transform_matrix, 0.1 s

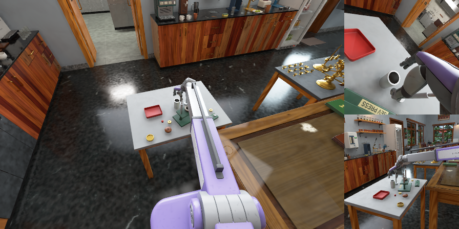R 881 -77 128, 0 0 -100, 93 37 0, 69, tips 15 6 122, 24 90 123, 7 90 123, -9 32 78, -18 32 70. Base. Head -12 49. Camera 34 154 920, 64 -14 -76, -21 -98 0
matrix: -0.373 0.928 0.004 0.881 0.928 0.373 0.000 -0.077 -0.002 0.003 -1.000 0.128; gripper: 0.069; thumb: 0.015 0.006 0.122; index: 0.024 0.090 0.123; middle: 0.007 0.090 0.123; ring: -0.009 0.032 0.078; little: -0.018 0.032 0.070
base: 0.000 0.000 0.000
head: -0.213 0.855

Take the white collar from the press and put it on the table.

matrix: -0.373 0.928 0.002 0.851 0.928 0.373 0.000 -0.091 -0.001 0.002 -1.000 0.164; gripper: 0.070; ring: -0.009 0.032 0.077; little: -0.017 0.032 0.070
